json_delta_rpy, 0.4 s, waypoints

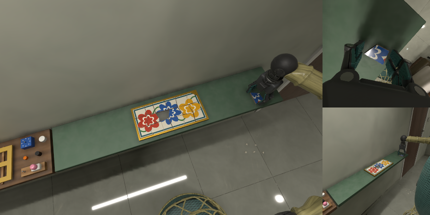R 549 -532 24, -1 1 -100, -99 -16 0, 70. Base. Camera 320 42 856, 39 -13 -91, -39 -92 -4

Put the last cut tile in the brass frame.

{"arm": {"position": {"x": 0.1, "y": 0.7, "z": -3.0}, "rotation": {"roll": 0.1, "pitch": -0.1, "yaw": 0.0}}, "base": {"forward": 0.0, "left": 0.1, "turn_left": 0.0}}
